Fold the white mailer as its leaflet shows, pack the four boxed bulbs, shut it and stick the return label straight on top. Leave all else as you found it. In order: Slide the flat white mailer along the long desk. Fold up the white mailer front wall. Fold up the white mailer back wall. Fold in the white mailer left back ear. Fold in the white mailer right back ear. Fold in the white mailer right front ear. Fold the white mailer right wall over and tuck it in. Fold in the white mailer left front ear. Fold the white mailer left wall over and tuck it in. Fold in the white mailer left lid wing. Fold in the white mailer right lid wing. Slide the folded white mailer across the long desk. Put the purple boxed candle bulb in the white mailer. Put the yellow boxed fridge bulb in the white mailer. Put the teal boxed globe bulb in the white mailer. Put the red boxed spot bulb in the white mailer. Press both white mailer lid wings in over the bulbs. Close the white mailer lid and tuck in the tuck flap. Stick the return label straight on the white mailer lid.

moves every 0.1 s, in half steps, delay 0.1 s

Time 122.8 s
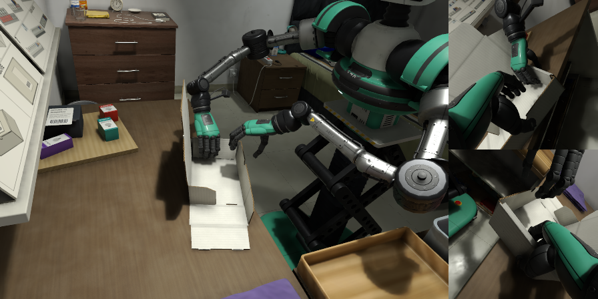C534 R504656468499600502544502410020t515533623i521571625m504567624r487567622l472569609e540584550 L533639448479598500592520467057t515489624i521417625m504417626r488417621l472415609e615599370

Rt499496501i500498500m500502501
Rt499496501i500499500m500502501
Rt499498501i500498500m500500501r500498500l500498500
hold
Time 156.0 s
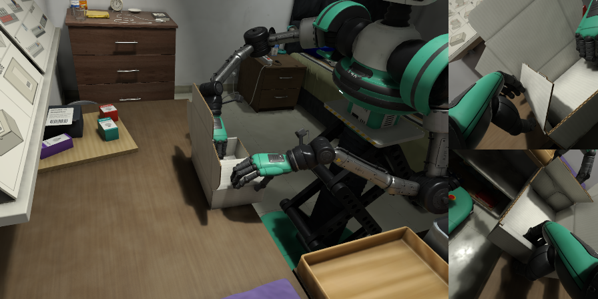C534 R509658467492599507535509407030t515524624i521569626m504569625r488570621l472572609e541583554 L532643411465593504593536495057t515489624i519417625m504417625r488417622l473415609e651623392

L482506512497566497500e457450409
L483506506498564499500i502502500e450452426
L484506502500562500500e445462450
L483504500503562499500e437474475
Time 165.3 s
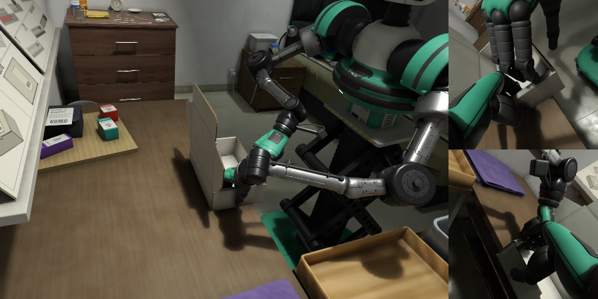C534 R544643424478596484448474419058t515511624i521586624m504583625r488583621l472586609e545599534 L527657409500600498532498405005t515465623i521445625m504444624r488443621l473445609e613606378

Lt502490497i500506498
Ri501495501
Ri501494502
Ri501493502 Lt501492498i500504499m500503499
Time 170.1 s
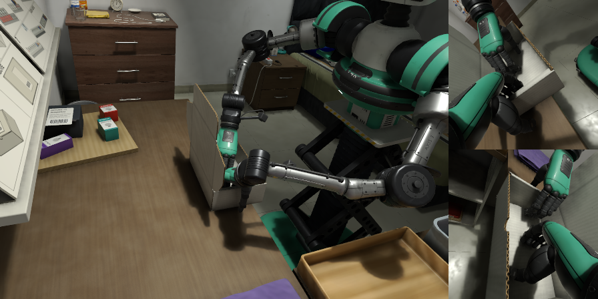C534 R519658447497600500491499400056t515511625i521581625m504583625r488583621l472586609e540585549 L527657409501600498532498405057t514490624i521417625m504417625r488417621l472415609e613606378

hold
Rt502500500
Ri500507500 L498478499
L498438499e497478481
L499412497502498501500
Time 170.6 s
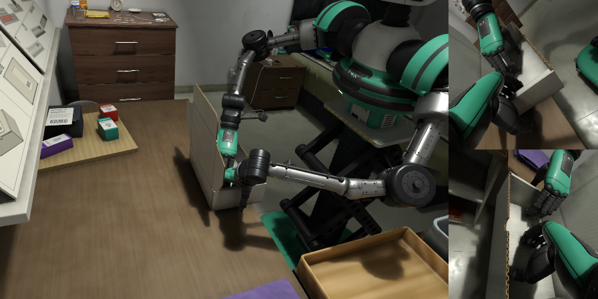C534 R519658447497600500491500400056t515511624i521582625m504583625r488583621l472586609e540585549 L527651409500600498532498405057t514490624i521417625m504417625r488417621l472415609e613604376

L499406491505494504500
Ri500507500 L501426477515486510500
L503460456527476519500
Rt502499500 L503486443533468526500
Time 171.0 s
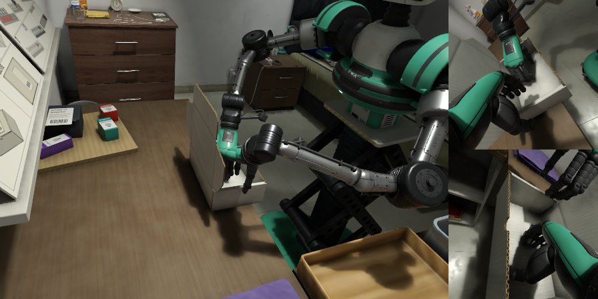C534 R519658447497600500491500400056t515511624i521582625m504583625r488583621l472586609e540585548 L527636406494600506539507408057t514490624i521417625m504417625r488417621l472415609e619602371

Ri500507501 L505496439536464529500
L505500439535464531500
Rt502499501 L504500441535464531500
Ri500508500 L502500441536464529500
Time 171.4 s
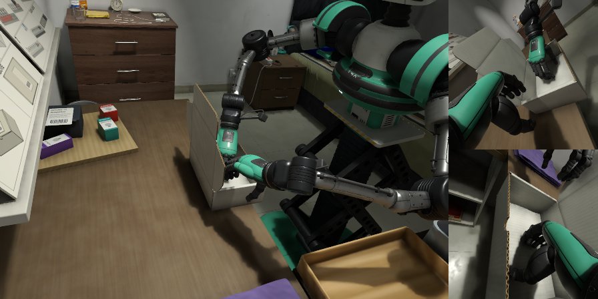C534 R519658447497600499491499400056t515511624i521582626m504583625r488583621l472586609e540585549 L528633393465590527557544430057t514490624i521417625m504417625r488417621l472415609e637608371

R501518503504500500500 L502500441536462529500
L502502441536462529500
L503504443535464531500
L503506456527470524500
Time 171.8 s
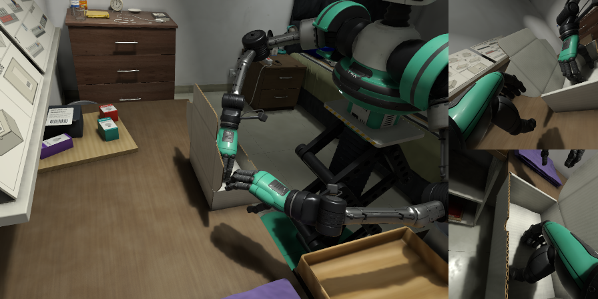C534 R519658447497600500491500400057t515511625i521584626m504583625r488583621l472586609e540585548 L527632383441573535559568457057t514490624i521417625m504417625r488417621l473415609e647616380

Rt501498500 L501506477
L499506493504496501500
Ri500505500
hold
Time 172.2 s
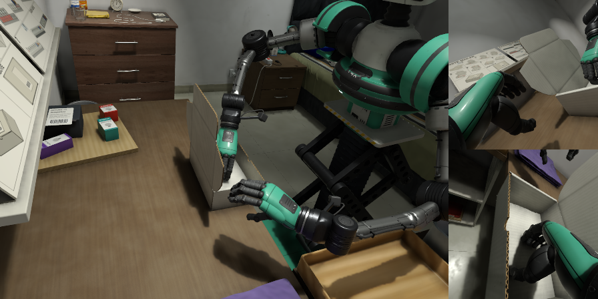C534 R519658447497600500491500400057t515511625i521584626m504583625r488583621l472586609e540585548 L528632379433565535558576470057t514490624i521417625m504417625r488417621l473415609e648619384

L498502499
Rt501498500 L492502499501496503500
L462510504505480515500
Ri500505500 L434518514509466525500
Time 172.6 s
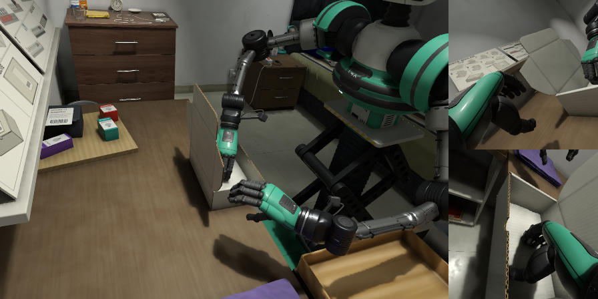C534 R519658447497600500491500400057t515511625i521584626m504583625r488583621l472586609e540585548 L526632378430563533557578472057t514490624i521417625m504417625r488417621l473415609e646621388

L433516533509468521500
Ri500505500 L453510548506480513500
Rt501498500 L494504552500494504500e512514535
Ri500504500 L531500551499508497500e543502504
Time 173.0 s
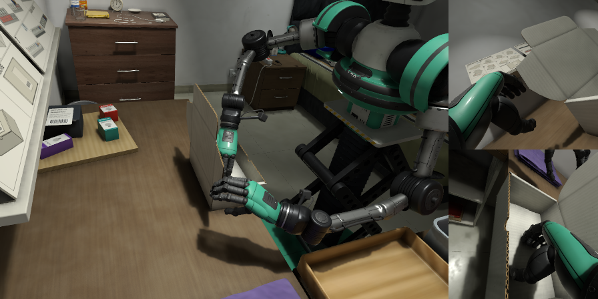C534 R519658447497600500491499400057t515511624i521584625m504583625r488583621l472586609e540585548 L515635386417552522550586486057t514490624i521417625m504417625r488417621l473415609e642627401

R502518505 L545492555496520488500e552486467
L539484559491530479500
L523484565488536476500i502498500
Rt501499500 L507488568486536475500
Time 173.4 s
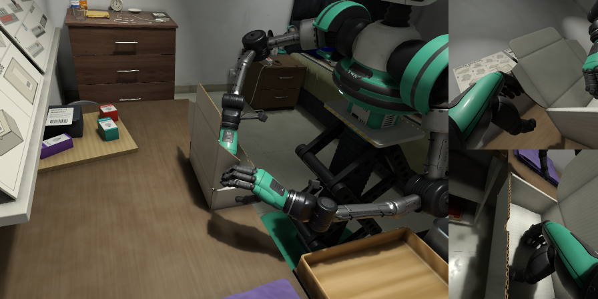C534 R519658447497600500491499400057t515510624i520584625m504583625r488583621l472586609e540585549 L524633398428561532555579474057t514490624i520419625m504417625r488417621l473415609e650622391

Ri501504500 L491494570489526478500i502496501
L484496562493514486500
L496498522498504495500i501496501
Ri501503500 L510502474501498503500
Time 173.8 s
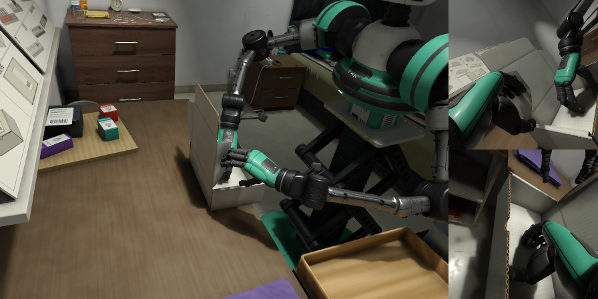C534 R519658447497600500491499400057t515511624i521584625m504583625r488583621l472586609e540585549 L523632411442572538560570460058t514490624i522416626m504418625r488417621l473415609e647619384

L517504451502496505500i499500499
Ri501502500 L516502450502496501500
L517496453494502489500e512470460
Ri501502501 L526490463484508476500e510446431
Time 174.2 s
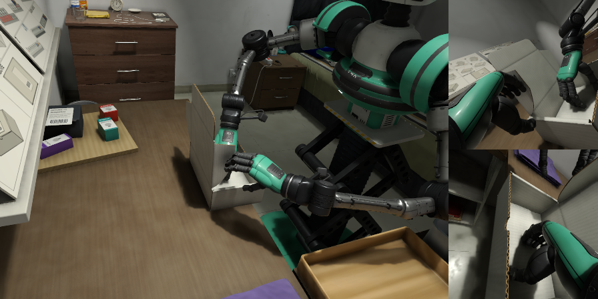C534 R519658447497600500491500400057t515511624i521584625m504583625r488583621l472586609e540585549 L527631401442573537561569461058t514490624i521417625m504417625r488417621l472415609e650616381

Ri501501501 L554488489480506468500
L574488514480502468500i500501500
L553492517487500480500
Rt500498501 L519498507
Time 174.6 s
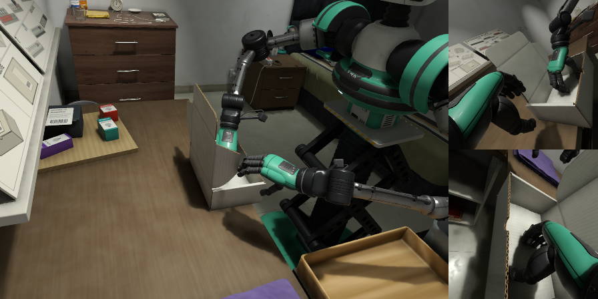C534 R519658447497600499491499400057t515511624i521584626m504583625r488583621l472586609e540585549 L540629401459587527572550451058t514490624i521417625m504417625r488417621l472415609e658603368

hold
Ri501501500
Rt500498500
Ri501501500
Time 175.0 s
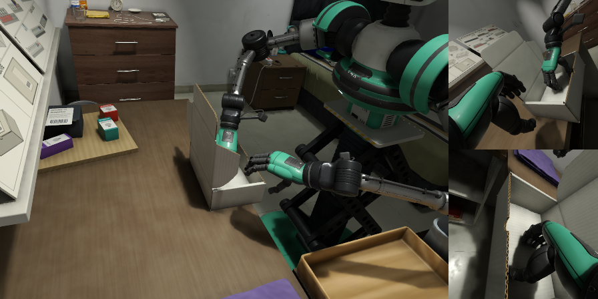C534 R519658447497600500491500400057t515511625i521583625m504583625r488583621l472586609e539585548 L540629401459587527572549451057t514490624i521417625m504417625r488417621l472415609e659602368

Rt500505499i500497500m500499500e508516501
Rt500510499i500494500m500497500e517536505
Re526550506
Rt500508500i500495500m500499500e531556504
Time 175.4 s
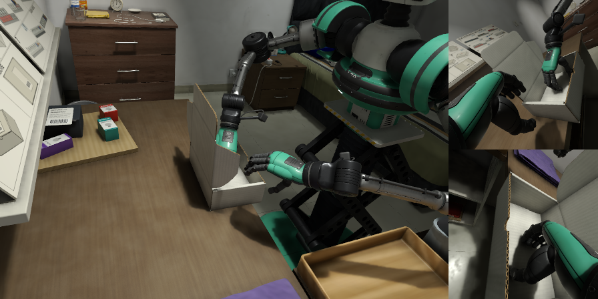C534 R519658447497600500491499400055t515512624i521584625m504581625r488583621l472586609e542590549 L540629401459587528572549451057t514490624i521417625m504417625r488417621l472415609e658603368

R503518503t500504500i500496500e534556501
Rt500502500i501497500m500501500e536554497 L498500499
Rt500501500m500501500e539554494
Rt501500500i501498500m500501500e542554493
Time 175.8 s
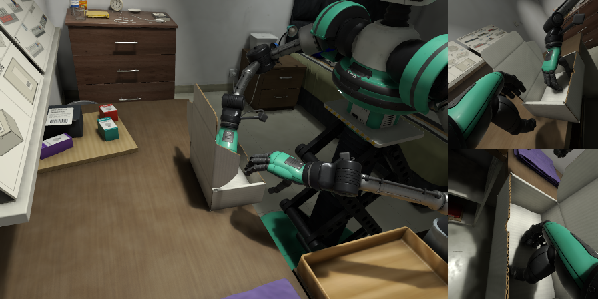C534 R519658446497600500491500400053t515513624i520583625m504581625r488583621l472586609e549601549 L540629401459587528572549451057t514490624i521417625m504417625r488417621l472415609e658602368

Rm500501500e543554489
Ri501499500e545552486
R501518507t500499500e534536490
hold
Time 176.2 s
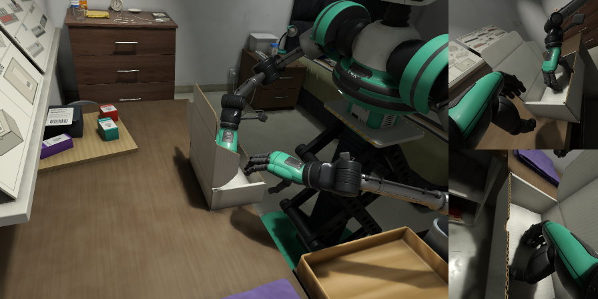C534 R519658446497600500491500400054t515513624i521583625m504582625r488583621l472586609e557610546 L540629401459587528572549451057t514490624i521417625m504417625r488417621l472415609e658602368

hold
R506472507
R510426508 L500502506
R508392507497500501500t500498500i500500501m500501500 L508506540491500494500
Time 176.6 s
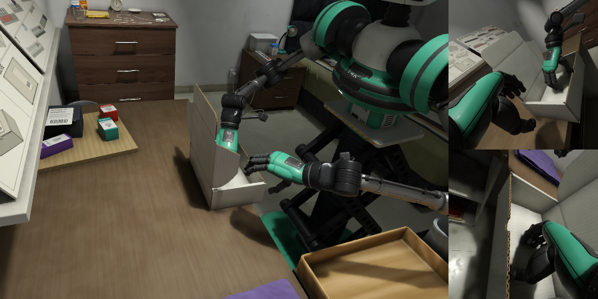C534 R520654447497600501491501400055t515512624i521582625m504582625r488583621l472586609e556609547 L540630401459587528572549451057t514490624i521417625m504417625r488417621l472415609e659602368

R505396519495502502500i500501500 L513514576481502488500
R487426553482504501500 L507518591476504484500
R468462586469506503500 L492520590475506481500
R458480604462508504500 L464520580476508473500
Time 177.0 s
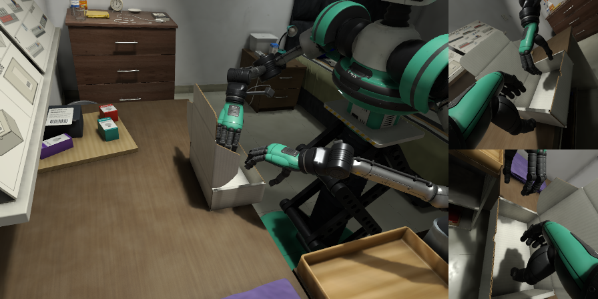C534 R519636455495600491489491401057t515511624i521583625m504583625r488583621l472586609e559604561 L542633416468593516575535443057t514490624i521417625m504417625r488417621l472415609e651605368

R457484608460508503500 L440518569477512467500
R454486604458508503500 L426518561478516463500
R448488598457510504500 L427524553481516467500
R432490583455514510500 L449550529488510480500
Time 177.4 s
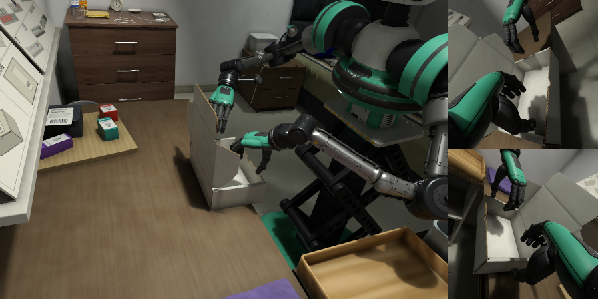C534 R508631478490590458483457411057t515511624i521583625m504583625r488583621l472586609e572596581 L528639431497600500573503431057t514490624i521417625m504417625r488417621l472415609e619610379

R417494568452520513500 L474578505496504494500
R405500548449524514500 L488590493
R406504531452524513500 L491584494
R440504515471516508500 L493566495
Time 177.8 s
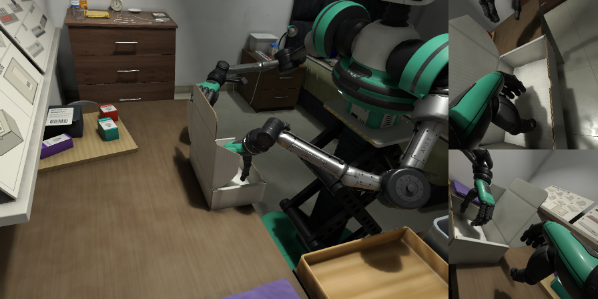C534 R491630488475571434478430432057t515511624i521583625m504583625r488583621l472586609e581612571 L525655432500600498571499430057t514490624i521417625m504417625r488417621l472415609e617613384

R479504504 L497542497
R497500503499502502500 L503520499
Lt500498500
Li500499501
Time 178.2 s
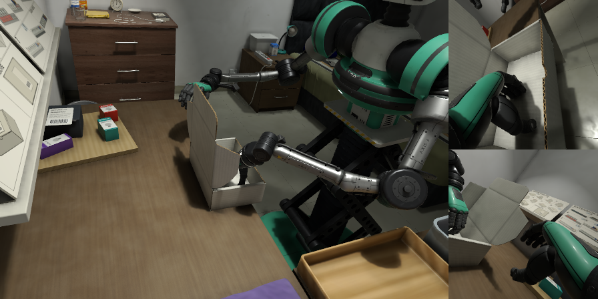C534 R486630490470565430477424439057t515511624i521583625m504583625r488583621l472586609e581614568 L524660432499600498571500430057t514490624i521418625m504418625r488417621l472415609e617613385

R497502497 Li500499501m500499501
Lt501498501
Li501498501
Lm500498500
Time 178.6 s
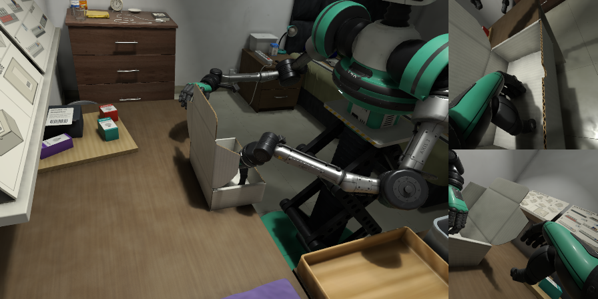C534 R486630489470565430477424439057t515511624i521583625m504583625r488583621l472586609e581614568 L524660432499600499571500430057t514490625i521418626m504417626r488417621l472415609e617613385

R496500499 Lt502498500i501498500
hold
Li500497500m500501500
hold
Lt501497500
R484506485492510503500
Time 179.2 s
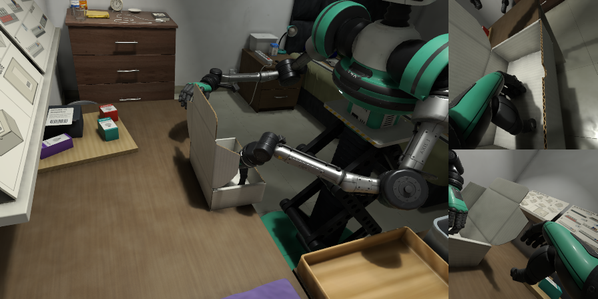C534 R486630489469564430477423440057t515511624i521583625m504583625r488583621l472586609e581614568 L524660432498600499571500430058t515490624i521418626m504416625r488417621l472415609e617613385

R461514463481530510500
R462518444476534512500
R483514435483526510500 Lm500501500
R515506446491512505500 Li501497500m500502500
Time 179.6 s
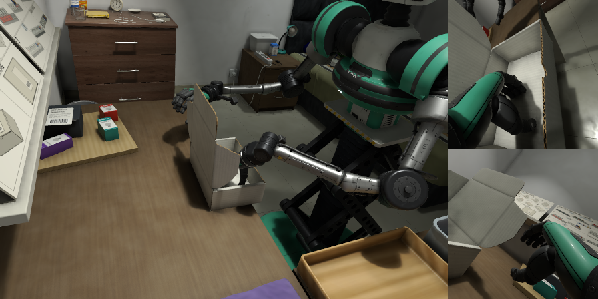C534 R479632479452552429473415456057t515511624i521583625m504583625r488583621l472586609e585624553 L524660432499600499571500430058t515490624i521418626m504416625r488417621l472415609e617614385

R548500472497498501500 Lt502497501
R565496489508486497500e524488548 Li500496500
R569488489518474492500
R564484474524466488500 Lt502496500
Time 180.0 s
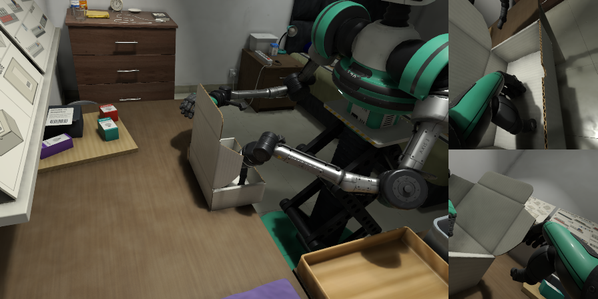C534 R493631474462558428475419447056t515511624i520582625m504583625r488583621l472586609e589622560 L523660432499600498571499430057t515490625i521417625m504418625r488417621l472415609e617614385

R553486459527464487500 L504520500t502496500
R542490448523468490500i501502501 Lt502496500i501497500
R537494439518478492500 Lm501500500
R522498461i502504501
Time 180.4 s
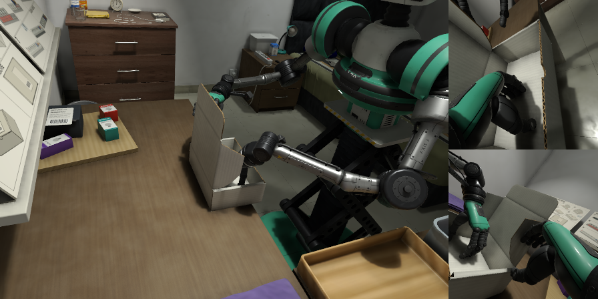C534 R503629463480571433482430431056t515511624i521583626m504582625r488583621l472586609e578613568 L523660432499600498571500430057t515490625i521417625m504418625r488417621l472415609e617614385

R498502506500502500500e501494507
R484504539495504502500i500500499m500501501e519500512 Lt502496500
R478502549495504502500 Lm500500499
R481498548505502498500
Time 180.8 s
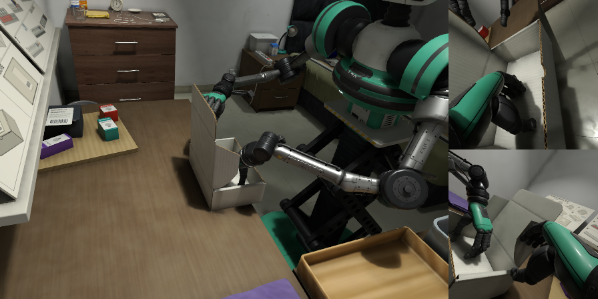C534 R501629470478569431481428434057t515511624i522582625m504583625r488583621l472586609e580613570 L523660432499600498572499430057t515490625i521417625m505418625r488417621l472415609e617613385

R484492545522496494500i499501500 Lm500499500
R509488542534492490500
R551488544539496490500 Li500498500
R562490533529500492500
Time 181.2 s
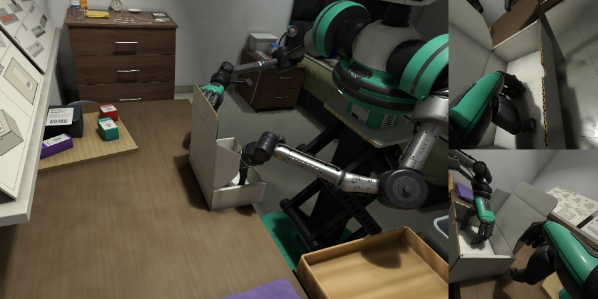C534 R505628480484584448479445419057t515511624i521583625m504583626r488583621l472586609e576597583 L523660432499600498571499430058t515490624i521417625m505417625r488417621l472415609e617613385

R536494512513500494500 Li500498500
Lt502495499
R496502499 Lm499500500
Lt503495500
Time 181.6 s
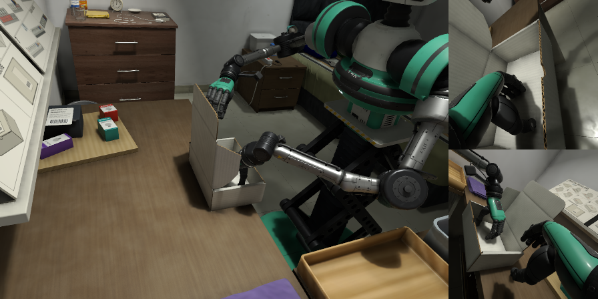C534 R510627482486587452478450416057t515511624i521583625m504583626r488583621l472586609e576591587 L524660432499600498571500430058t515490624i521417625m504417625r488417621l472415609e617613385

Li501499501
Lm500500501
Rt500503500i500497500m500497499r500497500l500498500 L504512500
Rt500509500i500491500m500491499r500492500l500492500 L508476501
Rt500512500i500488500m500488500r500488500l500489500 L509438504m500501500
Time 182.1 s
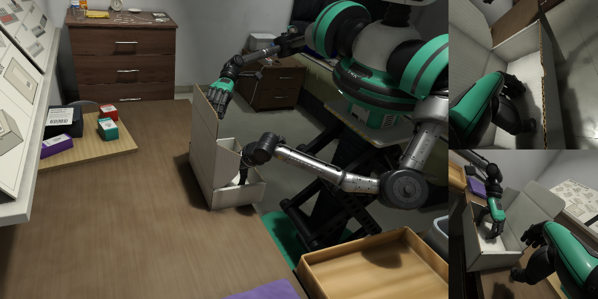C534 R510627482486587452478450416054t515512624i521582625m504581625r488582621l472584609e576591587 L524660432499600498571500430056t516487624i521416626m504416626r488417621l472415609e617613384

R508502490502510501500t500507500i500492500m500492500r500492500l500494500 L506426502t499501501i500501500
R518504481504520500500t500504500i500499500m500501500r500495500l500495500 L508446501t498504500
R523504475503522499500t500499500i500499500m500498500l500499500 L507460499
R524504473501520498500t500502500i500497500m500496500r500497500l500496500 L504462500
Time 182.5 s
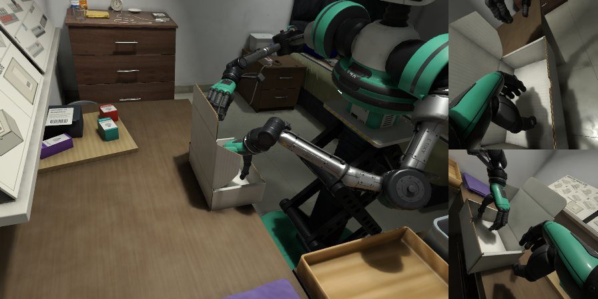C534 R512628480482588456470452418037t515521624i521573625m504574625r488572621l472575610e575586588 L525647432499600498572500430056t516488625i522416626m504417626r488417621l472415609e616611381

R524504473501520498500t500503500i500496500m500495500 L504462501
R528506468501526498500t500501500i501500500m499500500 L518464492503494503500
R530508462503536499500t500504500i500498500m500499500 L540466481508488507500
R533506460504542500500t500502500i500499500 L554468472512486509500
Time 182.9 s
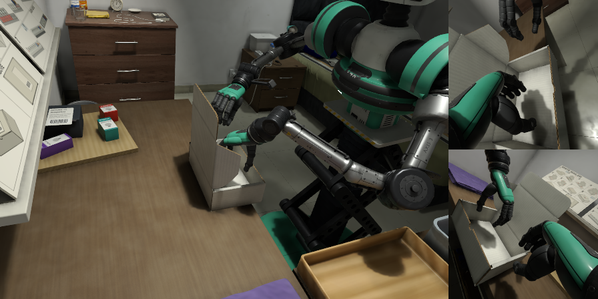C534 R518630472475588461452453426032t515523624i521570625m504570625r488569621l472572610e583602582 L529638430496600501574503433057t515489624i522416626m504417626r488417621l472415609e621610378

R538508453505548498500t500503500i500498500 L564470463513484512500
R544512444505554498500t500499500i500501500m500501500r500501500 L571472453513482512500e609486464
R549514438506560496500t500500501i500500501m500501500r499500500 L571474440512482507500e610470462
R550514434506562496500i500500501e581556351 L562478426510484502500
